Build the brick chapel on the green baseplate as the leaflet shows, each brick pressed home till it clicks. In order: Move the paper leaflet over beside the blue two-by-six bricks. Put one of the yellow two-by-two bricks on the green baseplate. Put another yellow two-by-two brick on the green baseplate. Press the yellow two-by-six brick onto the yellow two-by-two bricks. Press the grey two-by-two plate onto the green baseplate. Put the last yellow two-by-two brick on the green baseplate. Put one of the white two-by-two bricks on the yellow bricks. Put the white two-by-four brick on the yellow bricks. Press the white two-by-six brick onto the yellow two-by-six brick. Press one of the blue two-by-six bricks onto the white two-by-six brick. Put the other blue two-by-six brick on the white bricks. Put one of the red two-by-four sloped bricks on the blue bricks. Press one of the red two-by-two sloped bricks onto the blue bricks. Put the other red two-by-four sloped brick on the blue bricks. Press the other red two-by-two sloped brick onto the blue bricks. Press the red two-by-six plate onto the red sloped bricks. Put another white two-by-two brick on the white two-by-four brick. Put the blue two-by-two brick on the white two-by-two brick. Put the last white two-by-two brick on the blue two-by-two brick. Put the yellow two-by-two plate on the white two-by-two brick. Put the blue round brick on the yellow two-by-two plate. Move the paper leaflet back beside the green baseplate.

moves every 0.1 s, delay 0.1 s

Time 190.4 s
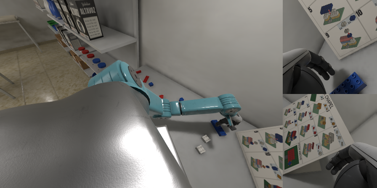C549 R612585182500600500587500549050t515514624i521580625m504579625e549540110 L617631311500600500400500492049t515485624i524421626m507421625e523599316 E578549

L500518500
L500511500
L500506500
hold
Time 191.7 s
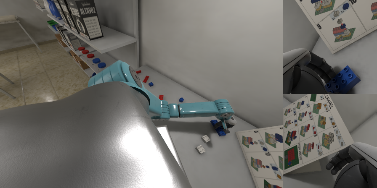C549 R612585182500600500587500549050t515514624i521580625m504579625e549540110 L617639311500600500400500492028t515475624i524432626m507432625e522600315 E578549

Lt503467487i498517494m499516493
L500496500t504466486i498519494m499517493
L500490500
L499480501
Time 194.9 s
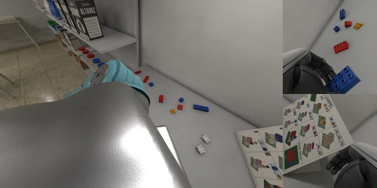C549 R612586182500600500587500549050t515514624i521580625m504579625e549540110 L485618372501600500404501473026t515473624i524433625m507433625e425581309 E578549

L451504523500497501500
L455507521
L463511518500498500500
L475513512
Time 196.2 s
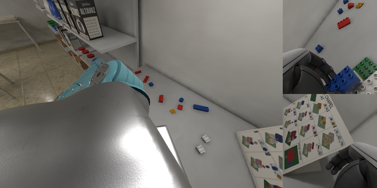C549 R612585182500600500587500549050t515514624i521580625m504579625e549540110 L460625384500600500405500468026t515473624i524433625m507433625e424579310 E578549

hold
L500501499
L501501499
hold
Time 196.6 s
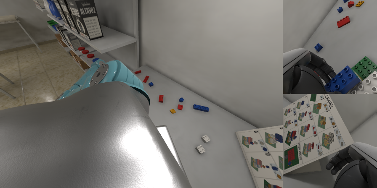C549 R612585182500600500587500549050t515514624i521580625m504579625e549540110 L460626384500600500405500467026t515473624i524433625m507433625e425579309 E578549

L501500501
L500500502
hold
L499501500
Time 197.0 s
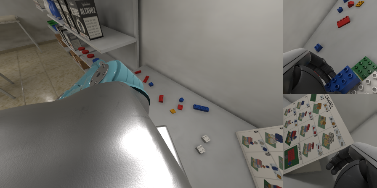C549 R612585182500600500587500549050t515514624i521580625m504579625e549540110 L461627384500600500405500468026t515473624i524433625m507433625e425579310 E578549

L498501500
L498501499
hold
L500501499
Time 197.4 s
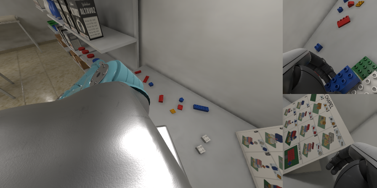C549 R612585182500600500587500549050t515514624i521580625m504579625e549540110 L460627384500600500405500468026t515473624i524433625m507433625e425579310 E578549

L501501500
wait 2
L500503500t504468488i498518494m499516494
L500504500t504467487
L500506500
L500508500t504466486m499516493
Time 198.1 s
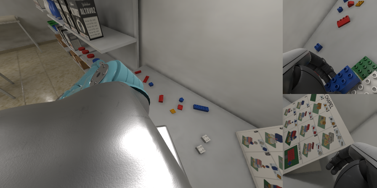C549 R612585182500600500587500549050t515514624i521580625m504579625e549540110 L460627384500600500405500468025t515473624i524433625m507433625e425579310 E578549

hold
hold
L500504500
L500501500
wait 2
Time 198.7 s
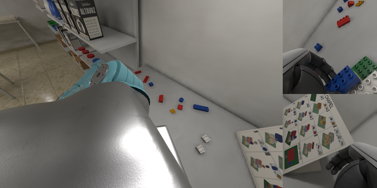C549 R612586182500600500587500549050t515514624i521580625m504579625e549540110 L460627384500600500405500467025t515473624i524433625m507433624e425579310 E578549

hold
L501501500t502482495i499509498m499508498
Lt500501500i500501500m500501500
Li500499500m500499500
L500501500t500501500i500498500m500498500
Lt500501500i500498500m500498500
Lt500502500i500497500m500497500
Lt500509500i500492500m500492500
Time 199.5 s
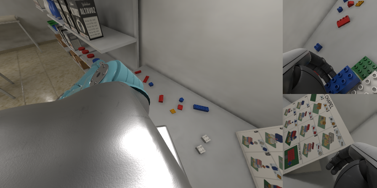C549 R612585182500600500587500549050t515514624i521580625m504579625e549540110 L460627384500600500405500468031t515477624i524431625m507430625e425579310 E578549

Lt500507500
Li500496500m500496500
Lt500501500
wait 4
L500497500
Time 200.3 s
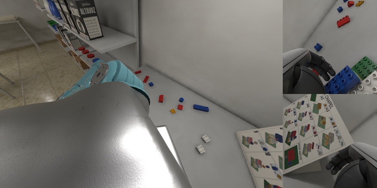C549 R612585182500600500587500549050t515514624i521580625m504579625e549540110 L460627384500600500405500468045t515484624i524424625m507424625e425579310 E578549

L500494500
L500489500
L500485500
L500487500
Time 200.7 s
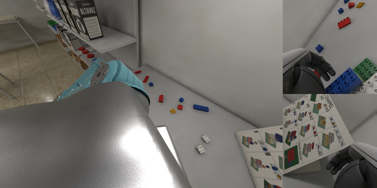C549 R612585182500600500587500549050t515514624i521580625m504579625e549540110 L460624384500600500405500468045t515484624i524424625m507424625e424578310 E578549

L500493500
hold
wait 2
Lt500494500i500505500m500505500
hold
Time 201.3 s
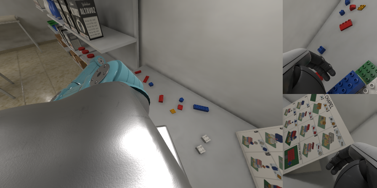C549 R612585182500600500587500549050t515514624i521580625m504579625e549540110 L460621384500600500405500468045t515484624i524424625m507424625e423577310 E578549

Li500505500m500505500
Lt500496500i500505500m500505500
Lt500496500i500505500m500505500
Lt500496500i500505500m500505500
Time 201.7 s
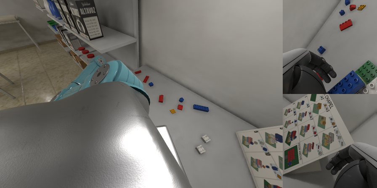C549 R612585182500600500587500549050t515514624i521580625m504579625e549540110 L460621384500600500405500468033t515478624i524430625m507430625e423577310 E578549

Lt500496500i500506500m500505500
Lt500496500i500506500m500505500
Lt500496500i500506500m500505500
Lt500495500i499506500m500505500
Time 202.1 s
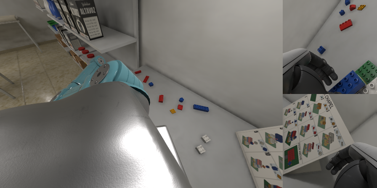C549 R612585182500600500587500549050t515514624i521580625m504579625e549540110 L460621384500600500405500468021t515473624i524437626m507436625e423577310 E578549

Lt500495500i499506500m500505500
Lt500495500i500504500m500505500
Lt500495500
Lt500495500
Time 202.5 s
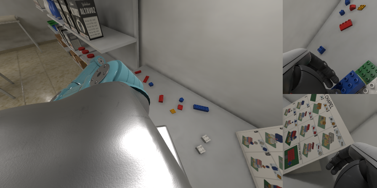C549 R612585182500600500587500549050t515514624i521580625m504579625e549540110 L460621384500600500405500468009t515468624i524444626m507442625e423577310 E578549

Lt500498499i500502499
Lt501492497i499504498m499505498
L498502499t500498500i500501500m500501500
L493505498t500494499i499502500m500503499
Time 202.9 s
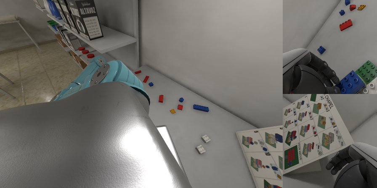C549 R612585182500600500587500549050t515514624i521580625m504579625e549540110 L460621384500600500405500468001t515462623i524446625m507445625e423577310 E578549

L492506498500501499500t501490497i499505499m500504498
Lt500502501i500498500m500498501
L499501500
hold
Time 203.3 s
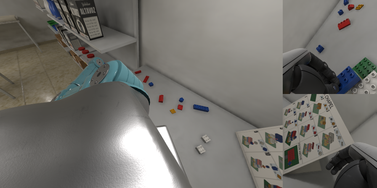C549 R612585182500600500587500549050t515514624i521580625m504579625e549540110 L458623383501600500405501468000t516457623i523448625m507448624e423577309 E578549

hold
L500501501
L501503501500500501500
L500504500
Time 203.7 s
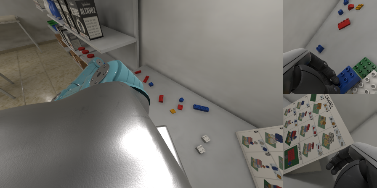C549 R612585182500600500587500549050t515514624i521580625m504579625e549540110 L458623383500600500405500468002t515462624i524445625m507445625e423577309 E578549

L500505500
L499507499
L498509499
L497511499
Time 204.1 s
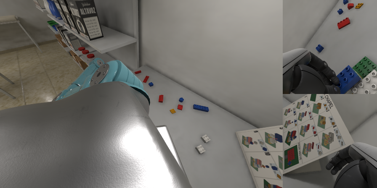C549 R612586182500600500587500549050t515514624i521580625m504579625e549540110 L458624384500600501405500469001t515462624i523446625m506446624e424578310 E578549

L497513499i501498501m500498502
L497515499i501497502
L496517499m500497503
L495520498i501495502m500496503
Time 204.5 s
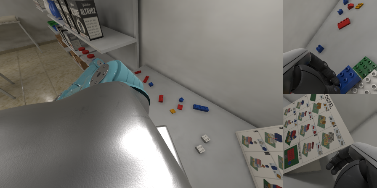C549 R612586182500600500587500549050t515514624i521580625m504579625e549540110 L458624384501600502405501469000t515462624i523448624m506447623e424578310 E578549

L495521498i501494502m500495504
Li502493502m500494504
L499502502500500500500i502492503m501493505
Li502491503
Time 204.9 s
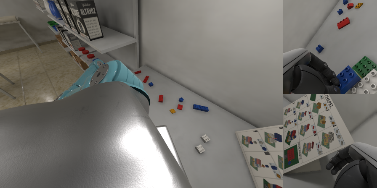C549 R612586182500600500587500549050t515514624i521580625m504579625e549540110 L458625384501600502405502469000t515462624i523448624m506447623e424579310 E578549

L501503502m501494504
Li501494501
hold
hold
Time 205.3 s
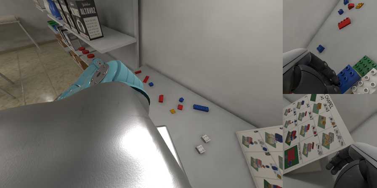C549 R612585182500600500587500549050t515514624i521580625m504579625e549540110 L458624384502600503405502469003t515462624i524444626m507444626e424579309 E578549

L500503500m500496502
L500502500i501496501
L500501500499500500500
L500500500i500497501m500497501
L500499499
L500496498498499501500i500499500m500499500
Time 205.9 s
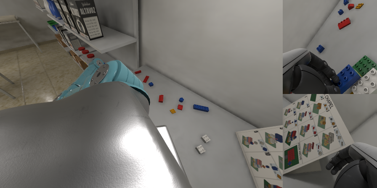C549 R612585182500600500587500549050t515514624i521580625m504579625e549540110 L458624384502600502405502469005t515462624i525441626m506442627e424578309 E578549

L500494498497499502500i500501500
Li500503499m500503498
Li499504499
hold
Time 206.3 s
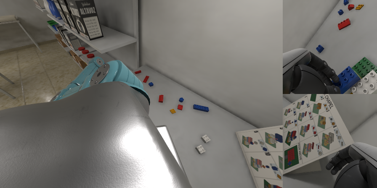C549 R612585182500600500587500549050t515514624i521580625m504579625e549540110 L458622383500600499405499468005t515462624i524442626m506442627e423577309 E578549

hold
Lm500501500
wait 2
L500494500t500505500i500495500m500495500
L502488499t500510500i500489500m500489500
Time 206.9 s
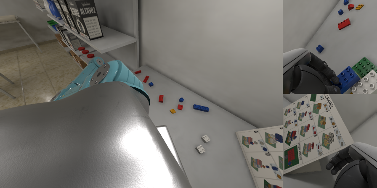C549 R612585182500600500587500549050t515514624i521580625m504579625e549540110 L458622383500600499405500468003t515462625i523444625m506444626e423577309 E578549

L510482497500501500500t500515500i500484500m500484500
L521480495500503500500t500518500i500482500m500483500
L536484491500504500500t500519500i500482500m500482500
L547489488500505500500t500519500i500482500m500482500
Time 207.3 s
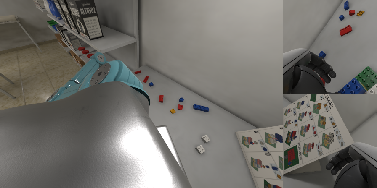C549 R612585182500600500587500549050t515514624i521580625m504579625e549540110 L465615382500600499404499471038t515479625i523426626m507426626e422575310 E578549

L553494487500506500500t500519500i500483500m500482500
L554497487500507500500t500518500i500483500m500482500
L554499487500507499500t500517498i500484499m500483499
L553500486500506499500t500512498i500488499m500487500
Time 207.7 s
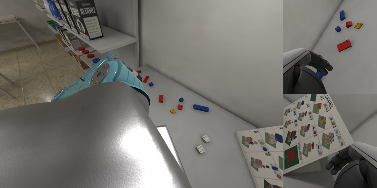C549 R612585182500600500587500549050t515514624i521580625m504579625e549540110 L487612376499600499402499480084t515503625i524403626m507403626e425576315 E578549

L553500486500506499500m500493500
L553500487500507499500
L553500487500507499500t500501500
L554500487500506499500
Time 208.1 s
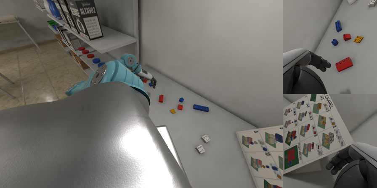C549 R612585182500600500587500549050t515514624i521580625m504579625e549540110 L510613370500600499401500489096t515512623i523396625m507394626e431579325 E578549

L554500486500506500500
L553500486501506500500
L553500487501506499500
L553500487500506499500
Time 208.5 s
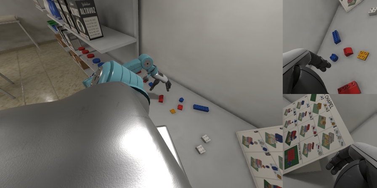C549 R612585182500600500587500549050t515514624i521580625m504579625e549540110 L533613365499600500400499498096t515512623i523396625m507394626e443579339 E578549

L554500487500507499500
L554500486500507499500
L554500486500506499500
L553500487500506499500
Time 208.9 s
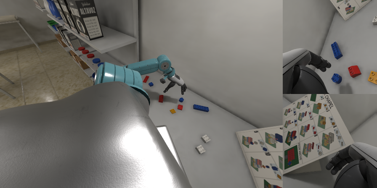C549 R612585182500600500587500549050t515514624i521580625m504579625e549540110 L556613359499600500400499508096t515512623i523396625m507394626e460576352 E578549

L553500488500506499500
L553500487499506499500e554509502
L554501487499507499500
L555503485500507499500
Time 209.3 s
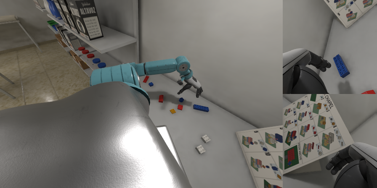C549 R612585182500600500587500549050t515514624i521580625m504579625e549540110 L578613354499600500401499516096t515512623i523396625m507394626e481574359 E578549

L554508485500506498500
L551514486500506499500
L540522488500505499500
L528527491500504499500
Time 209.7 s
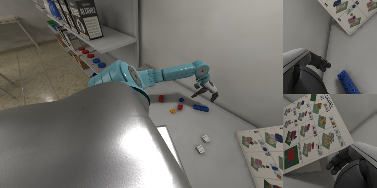C549 R612585182500600500587500549050t515514624i521580625m504579625e549540110 L600618348499600500403499525096t515512623i523396625m507394626e505580352 E578549

L515525495
L507519498
L501511499
L500504500
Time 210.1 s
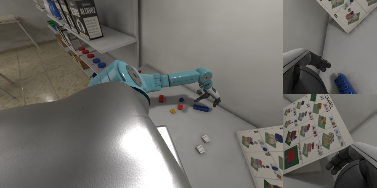C549 R612585182500600500587500549050t515514624i521580625m504579625e549540110 L605627347500600500404500527096t515512623i523396625m507394626e513583347 E578549

hold
hold
L500505500
L500510500
L500517500500501500500
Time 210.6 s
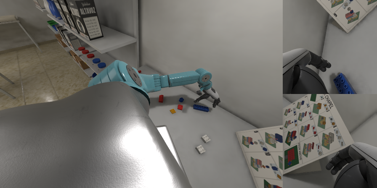C549 R612585182500600500587500549050t515514624i521580625m504579625e549540110 L605628347500600500404500527096t515512623i523396625m507394626e512583346 E578549

L500521500
L500521499
L500517500
L500512500
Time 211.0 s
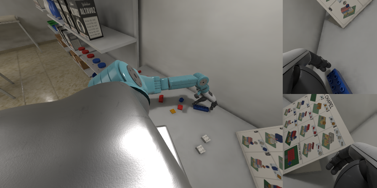C549 R612585182500600500587500549050t515514624i521580625m504579625e549540110 L605636347500600500404500528096t515512623i523396625m507394626e513586344 E578549

L500506500
L500502500
hold
hold
L500500500t500495501i500504500m500505499
